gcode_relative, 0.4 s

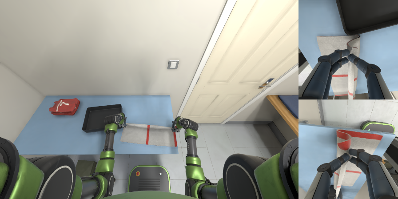R 454 -207 923, -1 22 -98, -98 -19 -3, 0, tips 0 -5 145, 12 9 145, -12 9 147. L 489 214 925, 0 -8 -100, 98 -20 2, 0, tips 0 8 145, 12 -5 146, -12 -5 147. Base. Head 0 54. Camera 106 0 1820, 59 0 -81, 0 -100 0

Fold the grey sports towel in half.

T1 G91 G1 X-42.2 Y2.0 Z-13.0 A-1.1 B-0.2 C-0.9 S0.0
T2 G91 G1 X-41.9 Y2.2 Z-13.4 A0.3 B-0.1 C1.3 S0.0
